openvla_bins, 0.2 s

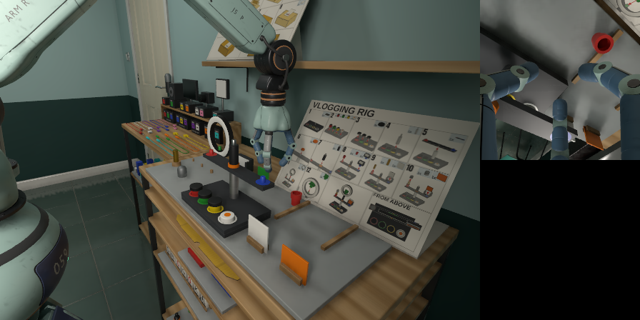R 80 6 666, 1 93 37, 68 27 -69, 47, tips 0 -34 147, 26 15 147, -26 15 147. Base. Camera 1195, 1 -94 -35

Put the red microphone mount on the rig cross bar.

138 139 132 128 128 128 25 128 135 126 120 124 124 136 124 124 128 128 128
